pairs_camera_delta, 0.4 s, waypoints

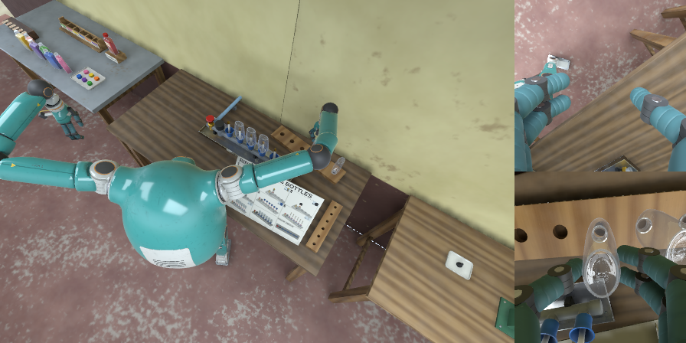R 313 -153 1305, -2 49 87, 71 62 -33, 28, tips 0 -23 145, 12 23 146, -12 22 147. L -790 -183 1111, -3 48 88, -21 -86 46, 56, tips 0 37 145, 12 -36 147, -12 -36 147. Base. Camera 1219, 3 -48 -88

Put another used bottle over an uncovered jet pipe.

R: position x=-65 y=-20 z=-67 rotation rx=-0.4 ry=+11.3 rz=+20.3 grip=-15 thumb thumb_x=+0 thumb_y=+9 thumb_z=-3 index index_x=+0 index_y=-5 index_z=-2 middle middle_x=+0 middle_y=-7 middle_z=-2 | L: position x=+0 y=+0 z=+0 grip=+1 thumb thumb_x=+0 thumb_y=+0 thumb_z=+0 index index_x=+0 index_y=+0 index_z=+0 middle middle_x=+0 middle_y=+0 middle_z=+0
